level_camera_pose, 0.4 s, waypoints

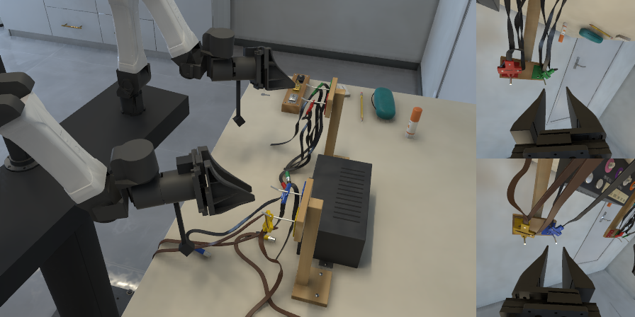R 25 555 585, 98 -10 17, -15 19 97, 27. L 135 554 985, 98 4 18, -19 38 91, 39. Camera 761, 1 63 78, 100 -2 0
R506639396598490517485519597027 L534638496598504518481538591039

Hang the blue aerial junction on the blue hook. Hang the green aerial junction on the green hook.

R492639396598507517482510598027 L520641500596522519475528593039
